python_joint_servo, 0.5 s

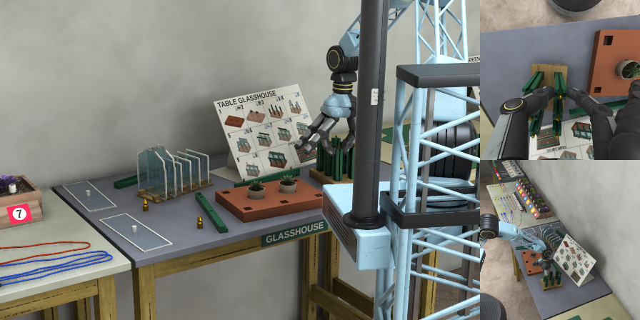R joints 20 34 32 108 -21 44 -83, 685 53 132, 0 3 -100, -26 96 3, 17, tips 0 -21 176, 30 124 157, 0 19 179, -30 123 159. Torso joints 470. Base. Camera -1418 648 792, 94 -13 -31, -14 -99 -1
arm.servo_j([0.357, 0.586, 0.552, 1.886, -0.375, 0.775, -1.446])
arm.gripper.move(0.017)
arm.move_thumb(0.000, -0.021, 0.176)
arm.move_index(0.030, 0.124, 0.157)
arm.move_middle(0.000, 0.019, 0.179)
arm.move_ring(-0.030, 0.123, 0.159)
torso.move(0.470)
base.move(0.000, 0.000, 0.000)

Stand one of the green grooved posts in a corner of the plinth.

arm.servo_j([0.367, 0.565, 0.564, 1.882, -0.360, 0.799, -1.456])
arm.gripper.move(0.000)
arm.move_thumb(0.000, 0.012, 0.159)
arm.move_index(0.030, 0.110, 0.168)
arm.move_middle(0.000, -0.030, 0.147)
arm.move_ring(-0.030, 0.110, 0.169)
